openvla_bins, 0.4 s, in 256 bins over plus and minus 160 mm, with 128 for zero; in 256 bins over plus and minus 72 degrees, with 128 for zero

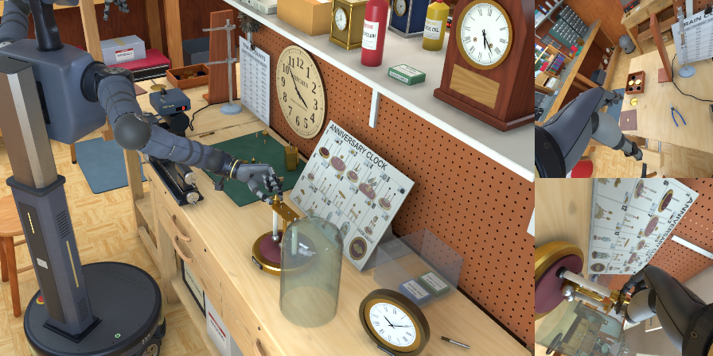R 22 60 1645, 50 69 -53, 85 -28 44, 8, tips 15 30 124, 16 62 125, 6 43 71, -10 40 64, -21 39 57. L -585 -637 2200, 0 84 54, -48 47 -74, 96, tips 15 12 123, 21 -106 124, 4 -106 125, -13 -107 122, -28 -104 102. Base. Camera 1111, 0 -84 -54

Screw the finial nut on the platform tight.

128 128 128 128 133 131 0 128 128 128 128 127 128 128 128 125 128 128 125 128 129 126 128 128 128 128 128 128 255 128 128 128 128 128 128 128 128 128 128 128 128 128 128 128 128 128 128
